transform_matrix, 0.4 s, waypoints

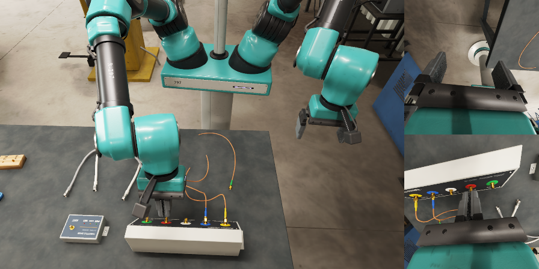R 796 -46 94, 29 3 -96, 10 -100 0, 3. L 566 314 149, 0 0 -100, 0 -100 0, 94. Camera 1048 82 633, -67 -10 -74, -14 99 -1
right matrix: 0.951 0.095 0.295 0.796 0.091 -0.995 0.029 -0.046 0.296 -0.001 -0.955 0.094; gripper: 0.003
left matrix: 1.000 0.000 0.000 0.566 0.000 -1.000 0.000 0.314 0.000 0.000 -1.000 0.149; gripper: 0.094

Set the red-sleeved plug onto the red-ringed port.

right matrix: 0.951 0.095 0.295 0.798 0.090 -0.996 0.028 -0.045 0.297 0.000 -0.955 0.092; gripper: 0.000
